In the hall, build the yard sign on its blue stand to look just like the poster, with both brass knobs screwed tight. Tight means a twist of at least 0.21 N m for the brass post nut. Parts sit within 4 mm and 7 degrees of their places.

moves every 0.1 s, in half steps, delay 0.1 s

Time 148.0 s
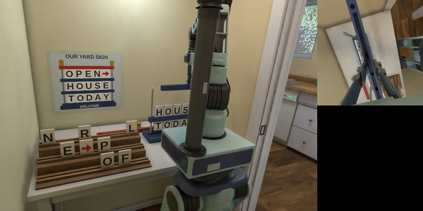C517 R551554542500600500540500408024e556459458

R492478504
hold
hold
R500500500
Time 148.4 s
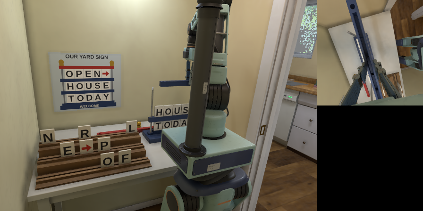C517 R550551542500600500540500408024e555459457

hold
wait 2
R482500509
R465502517
R455502526
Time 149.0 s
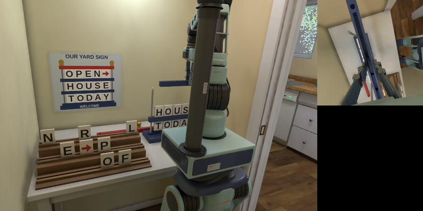C517 R549552543500600500539500408024e555459458

R453502526
R457504522
R465508517
R480512511
